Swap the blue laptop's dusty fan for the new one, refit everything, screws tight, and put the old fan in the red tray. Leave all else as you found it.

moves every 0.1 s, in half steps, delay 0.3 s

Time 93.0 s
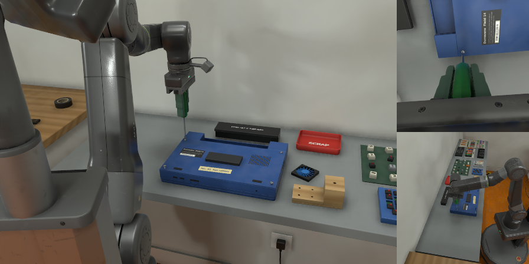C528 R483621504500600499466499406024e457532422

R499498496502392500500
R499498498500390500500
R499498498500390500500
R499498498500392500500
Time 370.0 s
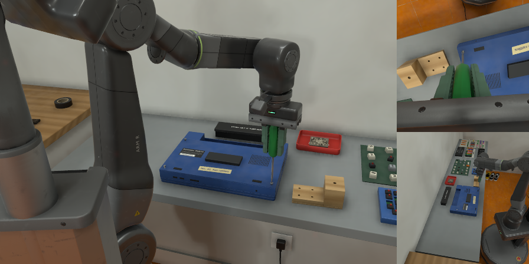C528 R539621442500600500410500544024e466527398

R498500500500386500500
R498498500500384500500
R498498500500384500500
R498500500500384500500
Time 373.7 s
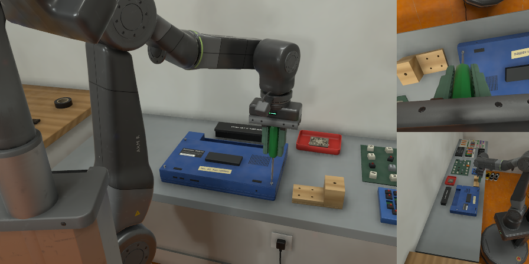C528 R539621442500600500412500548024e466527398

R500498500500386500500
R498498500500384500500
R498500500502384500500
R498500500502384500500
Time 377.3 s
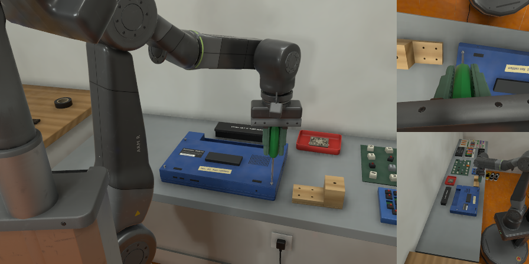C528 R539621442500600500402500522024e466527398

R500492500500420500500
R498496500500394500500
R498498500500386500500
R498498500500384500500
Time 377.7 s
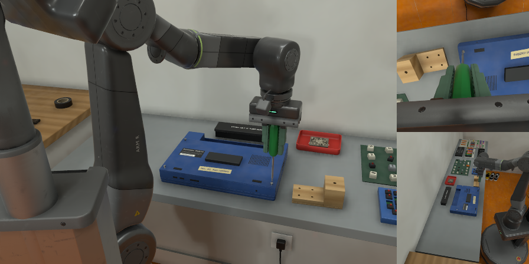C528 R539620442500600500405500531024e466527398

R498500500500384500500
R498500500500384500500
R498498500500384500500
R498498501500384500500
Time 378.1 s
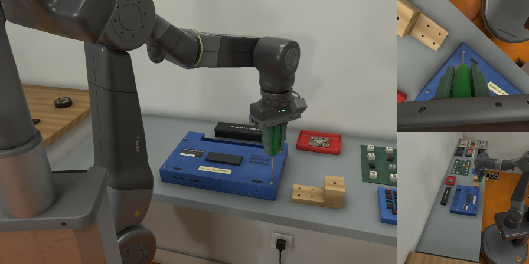C528 R539620442500600500415500447024e465527397

R498498501500384500500
R498500500500382500500
R499500498500382500500
R499502498500384500500
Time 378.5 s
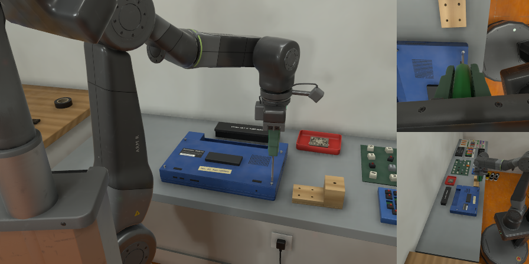C528 R539620442500600500488500401024e465527397

R500502498500384500500
R500502500498392500500
R496504501498434500500
R491506502500476500500
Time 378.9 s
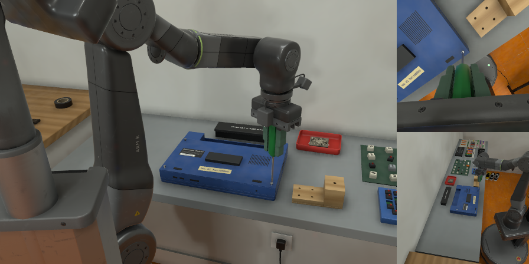C528 R539620442500600501562501421024e465527397

R491504502
hold
hold
hold
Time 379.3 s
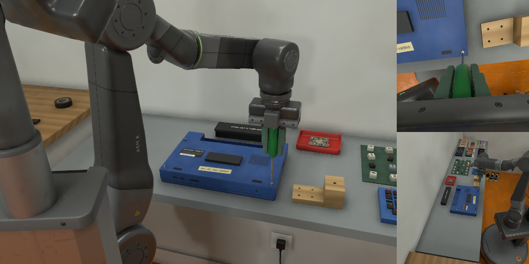C528 R539621442500600500593500463024e466527398

R498500500501548502500
R500500500502596500500
R500500500502610500500
R500500500500610500500
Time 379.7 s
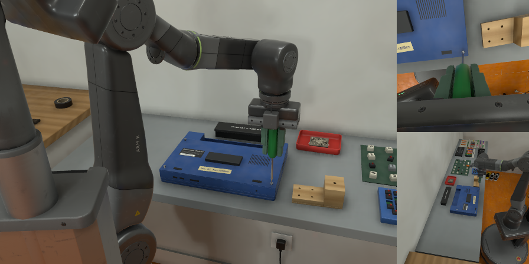C528 R539621442501600499591499459024e465527398

R500500500500610500500
R500500500500610500500
R500500500500608498500
R498500500500608498500
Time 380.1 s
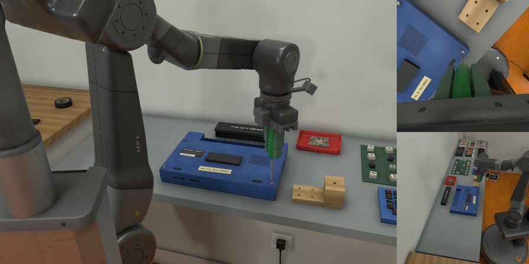C528 R539621442500600500530500405024e466527398

R498500500500610498500
R498500500500610500500
R500500500500610500500
R498500500500610500500
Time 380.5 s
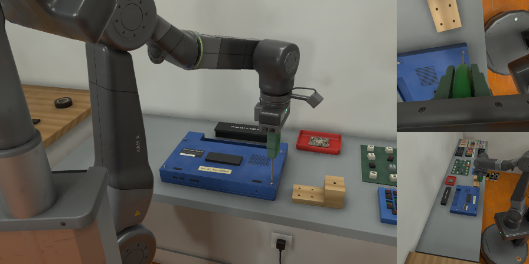C528 R539621442500600500459500409024e466527398

R498498500500610498500
R498498500500610498500
R498498500500608500500
R498498500500596500500
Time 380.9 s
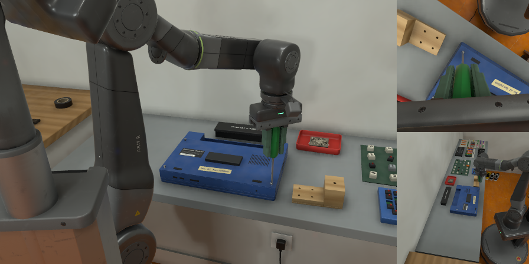C528 R539622442500600500402500481024e466527398

R498494500500536500500
R498490500500468500500
R500492500500420500500
R498496500500396500500
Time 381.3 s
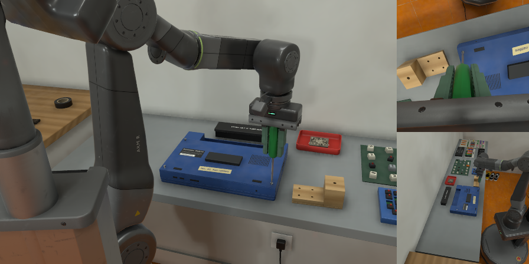C528 R539621442500600500414500550024e466527398

R498498500500386500500
R498498500500384500500
R498500500500384500500
R498500500500384500500
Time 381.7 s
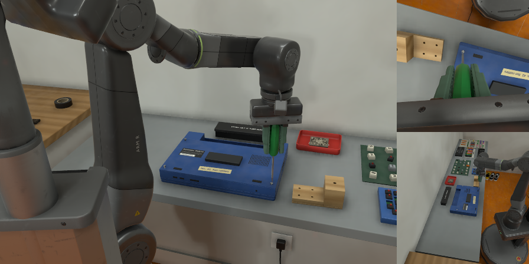C528 R539620442500600500401500489024e466527398

R498498500500384500500
R498498500500384500500
R498498500500384500500
R498500500500384500500
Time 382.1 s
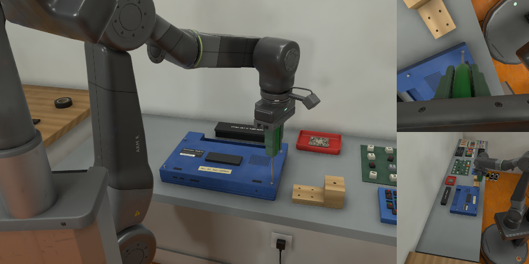C528 R539620442500600500446500416024e465527397

R498500500500382500500
R500502500500382500500
R500502498500384500500
R500502498500392500500
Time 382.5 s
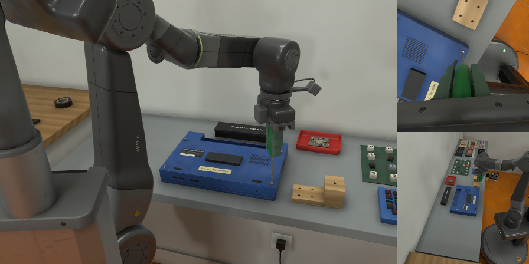C528 R539620442500600500532500405024e465527397

R496504501500432500500
R491506504
hold
hold
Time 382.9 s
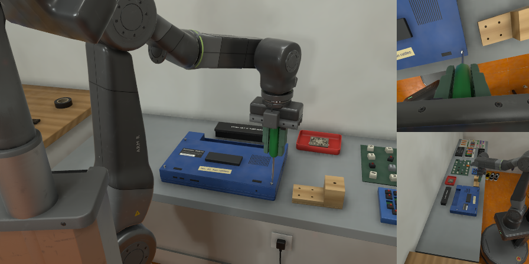C528 R539621442500600500589500454024e466527398

R496500501
hold
R496500501501508502500
R498500500501546502500
R500500500501590502500
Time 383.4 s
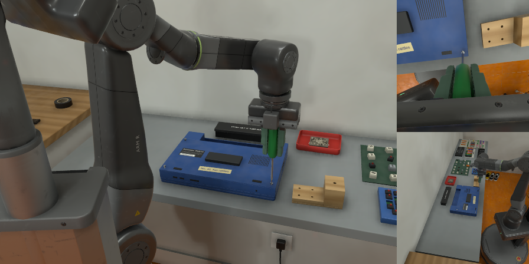C528 R539622442501600500593499463024e465527398

R500500500500608502500
R500500500500610500500
R498500500500610498500
R498500500500610500500
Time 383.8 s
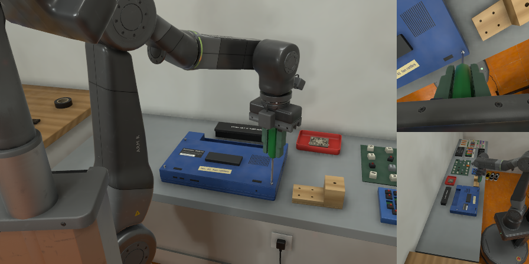C528 R539622442500600500567500425024e466527398

R498500500500608500500
R498500500500608500500
R498500500500610500500
R498500500500610500500
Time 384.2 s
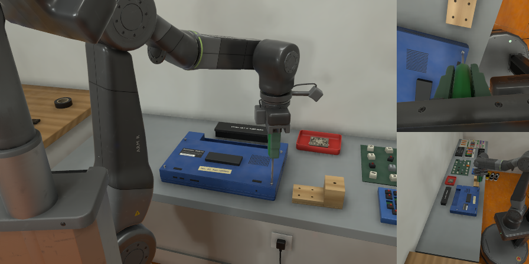C528 R539622442500600500489500401024e466527398

R498500500500610500500
R498500500500610500500
R498498500500610500500
R498498500500610500500
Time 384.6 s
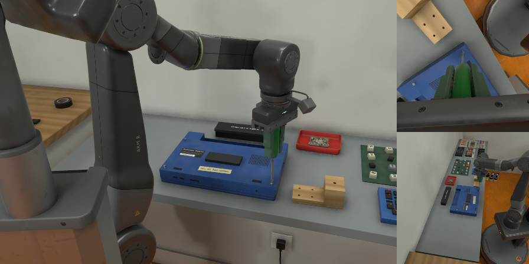C528 R539622442500600500419500442024e466527398

R498498500500608500500
R498498500500596500500
R498494500500536500500
R498490500500468498500
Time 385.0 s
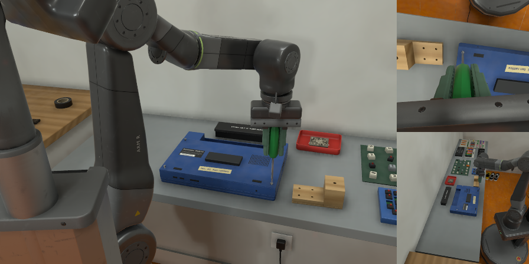C528 R539622442500600500403500522024e466527398

R498492500500420498500
R498496500500396500500
R498498500500386500500
R498498500500384500500
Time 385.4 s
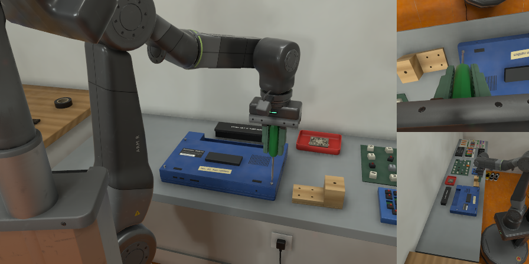C528 R539620442500600500405500531024e466527398

R498498500500384500500
R500500500500384500500
R498500500500384500500
R498498500500384500500
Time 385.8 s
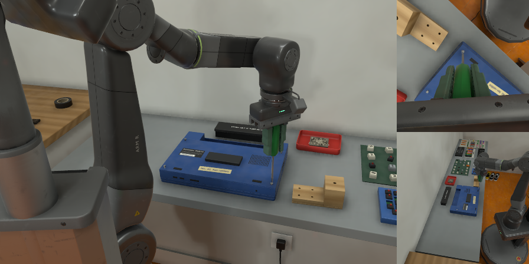C528 R539620442500600500415500447024e465527397

R498498500500384500500
R498500500500382500500
R498500500500382500500
R500502500500384500500
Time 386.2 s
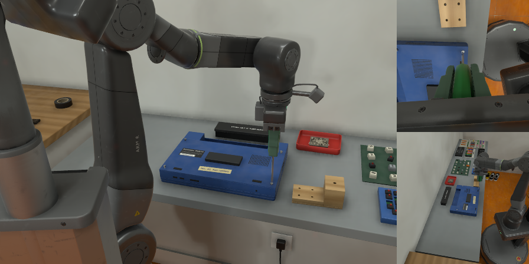C528 R539620442500600500488500401024e465527397

R500502498500384500500
R500502498500392498500
R496504501500434498500
R491506504500476500500
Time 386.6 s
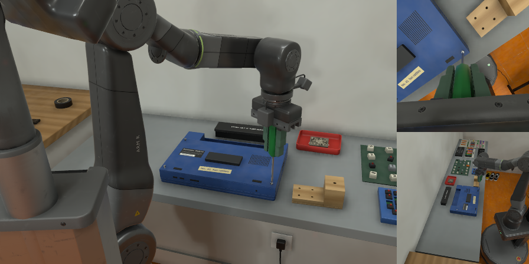C528 R539621442499600500570501429024e466527398

R491504502
hold
hold
R498500501500548502500
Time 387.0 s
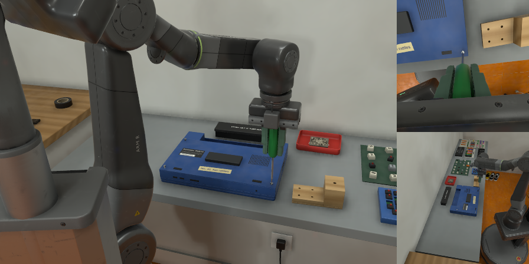C528 R539622442500600500593500463024e466527398

R500500500500596502500
R500500500502610500500
R500500500502610500500
R498500500500610500500
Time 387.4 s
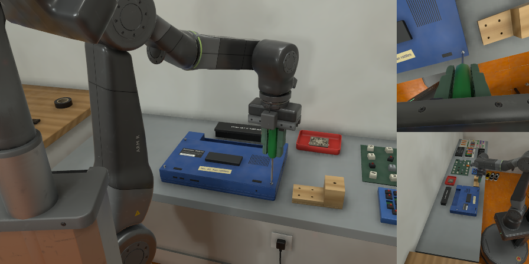C528 R539622442500600500581499441024e466527398

R498500500500610500500
R498500500500608500500
R500500500500608500500
R498500500500610500500
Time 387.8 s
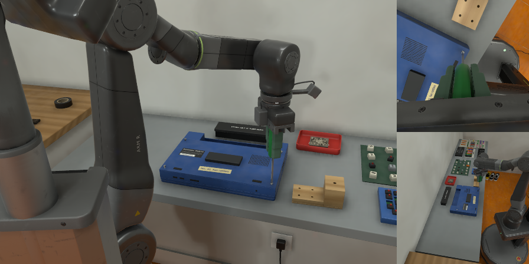C528 R539622442500600500520500402024e466527398

R498500500500610498500
R498500500500610498500
R500500500500610500500
R500498500500610500500
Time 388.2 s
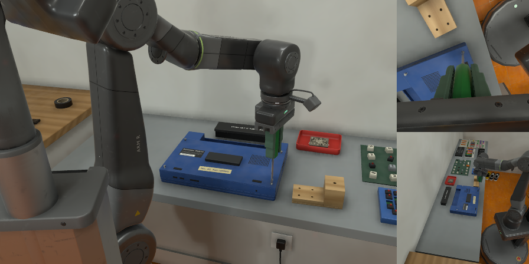C528 R539622442500600500432500426024e466527398

R498498500500610500500
R498498500500608498500
R498498500500596498500
R498494500500536500500
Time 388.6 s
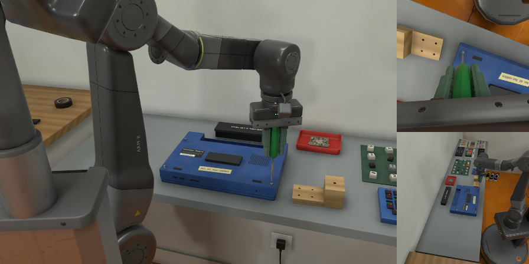C528 R539622442500600500400500502024e466527398

R500490500500468500500
R498492500500420500500
R498496500500396500500
R498498500500386500500
